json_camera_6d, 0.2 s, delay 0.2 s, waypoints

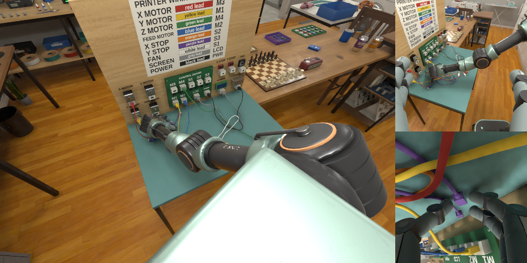R -154 -45 962, 20 -6 98, -85 -50 15, 20, tips 0 -19 146, 12 18 147, -12 18 147. L -351 31 221, 70 -33 63, 68 57 -46, 126, tips 0 75 145, 12 -74 147, -12 -74 147. Base. Camera 746, 0 -62 -78
{"right": {"position": [-0.154, -0.045, 0.962], "rotation": [-0.480, 0.864, 0.151, -0.854, -0.499, 0.146], "gripper": 0.020, "thumb": [0.000, -0.019, 0.146], "index": [0.012, 0.018, 0.147], "middle": [-0.012, 0.018, 0.147]}, "left": {"position": [-0.351, 0.031, 0.221], "rotation": [0.211, -0.751, -0.626, 0.682, 0.572, -0.455], "gripper": 0.126, "thumb": [0.000, 0.075, 0.145], "index": [0.012, -0.074, 0.147], "middle": [-0.012, -0.074, 0.147]}, "base": [0.000, 0.000, 0.000]}

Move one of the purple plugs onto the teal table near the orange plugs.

{"right": {"position": [-0.154, -0.044, 0.963], "rotation": [-0.480, 0.864, 0.151, -0.854, -0.499, 0.144], "gripper": 0.004, "thumb": [0.000, -0.011, 0.146], "index": [0.012, 0.010, 0.147], "middle": [-0.012, 0.008, 0.147]}, "left": {"position": [-0.351, 0.030, 0.222], "rotation": [0.212, -0.751, -0.625, 0.682, 0.572, -0.456], "gripper": 0.126, "thumb": [0.000, 0.075, 0.145], "index": [0.012, -0.074, 0.147], "middle": [-0.012, -0.074, 0.147]}, "base": [0.000, 0.001, 0.000]}
